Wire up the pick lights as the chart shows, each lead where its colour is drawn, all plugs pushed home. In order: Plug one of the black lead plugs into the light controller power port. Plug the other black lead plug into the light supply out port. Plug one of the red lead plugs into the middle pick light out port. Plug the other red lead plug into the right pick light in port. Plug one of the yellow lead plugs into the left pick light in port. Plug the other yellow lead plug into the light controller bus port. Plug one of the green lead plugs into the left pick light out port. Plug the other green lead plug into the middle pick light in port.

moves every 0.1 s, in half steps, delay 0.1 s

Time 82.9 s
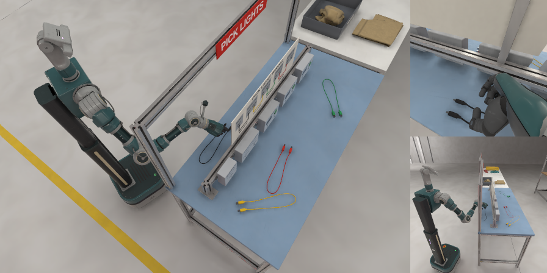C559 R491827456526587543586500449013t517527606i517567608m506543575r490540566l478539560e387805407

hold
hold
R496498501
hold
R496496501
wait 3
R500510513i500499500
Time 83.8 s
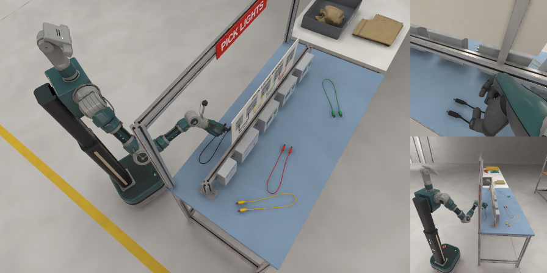C559 R491827456526587543586500449013t517527606i517567608m506543575r490540566l478539560e387805407

R503524527
R508538545
R511548555503500499500
R511556555e508510545
R509558548e507508541
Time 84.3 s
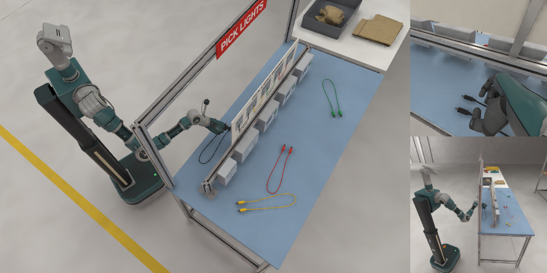C559 R493836466526586544586500449013t517527606i518567608m506543575r490540566l478539560e388808417

R505552529e502506530
R500542513501500498500
R497528503
R496518501
R498512499
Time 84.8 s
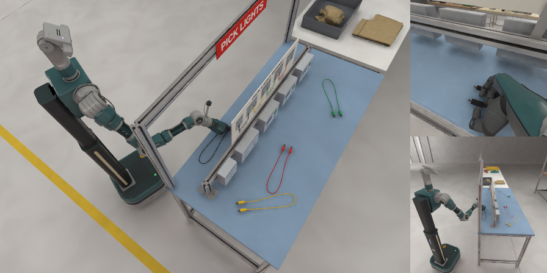C559 R495848472526586544586500449013t517527606i518566608m506543575r490540566l478539560e388809422

R498510499
R498510499i499501501
Ri499502501
hold
hold
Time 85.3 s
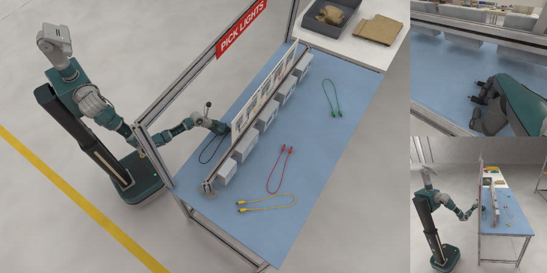C559 R495850472527586544586500449012t517527606i517566608m506543575r490540566l478539560e388809422

Rm500501499
hold
Rt501501501
hold
Rm500500501
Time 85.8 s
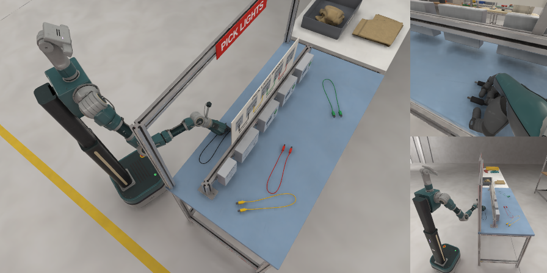C559 R495850472526586544586500449013t517527606i517567608m506544574r490540566l478539560e388809422

hold
hold
hold
R500498500t499500500
R501498498t499502499i500497500
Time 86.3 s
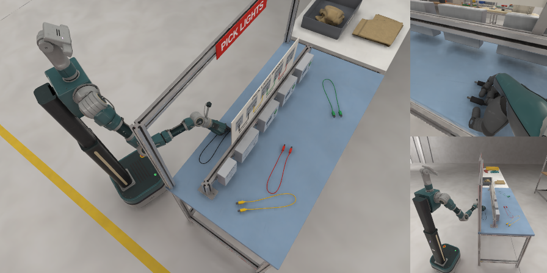C559 R495850472526586544586500449012t518528607i517567608m506544574r490540566l478539560e388809422

R501498498t500505499i501495500
hold
Rt500503500i500495500
Ri500495500
Rt500501500i501495500
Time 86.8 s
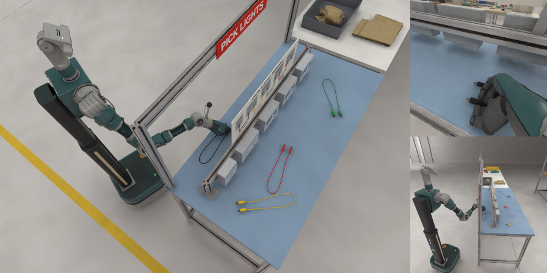C559 R495850471526586544586500449005t518532606i518561608m506544574r490540566l478539560e388809422

Rt500502500i501495500
Rt500503500i501495500
Rt500501499i500498499l501500499
Rt501506497i501494496m500500497r500501498l501500498
Rt502511494i502490493r500500497l501500497
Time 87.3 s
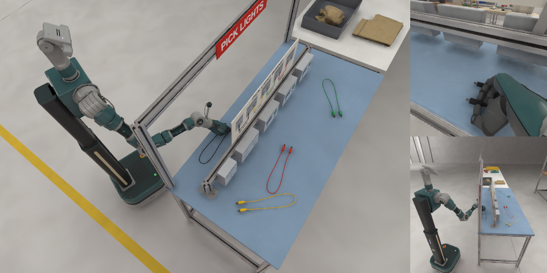C559 R495850471526586544586500449002t517533607i519557609m506544574r490540566l479539560e388809422

Rt502512494i502489493m500500497r500500497
R498496499t501513494i502488494m500500497r500500497l501500497
R498484499i501488493m500500497r500500497
R498470499m500500497r500500497l500500498
R496452501m500500497r500500497l500500498
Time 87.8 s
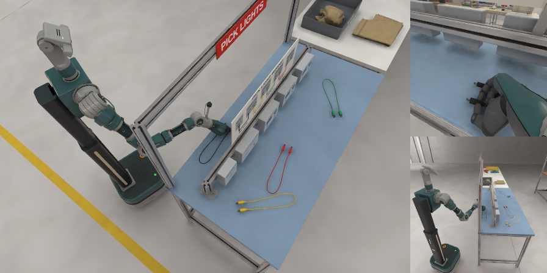C559 R495848471526586544586500449000t518535606i520556608m506544569r490540561l479539555e388809421

R496436501501502498500
R491418501503504497500t502513493m500500497r500501497l500501498
R486408504505506493500e505494487
R479404505509508486500m500500497l500501498
R475406506513512481500
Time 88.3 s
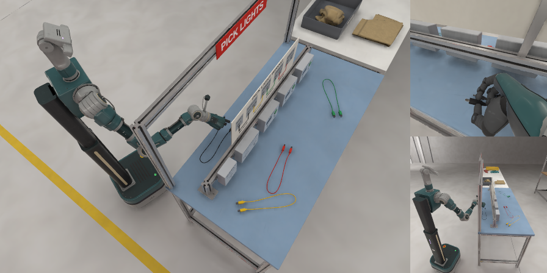C559 R494828472532583545584498446000t517535607i522556608m506544565r490541557l479540553e388808419

R468406508516516478500t503513493m500501498r500501499l500501499
R465408509517518476500
R465408509519518475500e477516517
R465408509519518475500r499502499l500501499e480514521
R465410509517518474500e481514530
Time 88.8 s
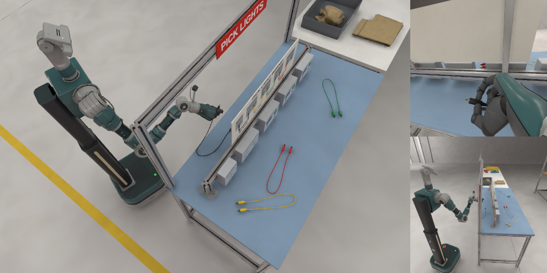C559 R487802473555566551573491433001t517535607i522556608m506545563r490542556l478541551e382813423

R465410509517520474500e485512537
R464410511519518475500e490510541
R466408512517518474500e493506544
R468408512517518476500e500502549
R468408512517518476500e506498551
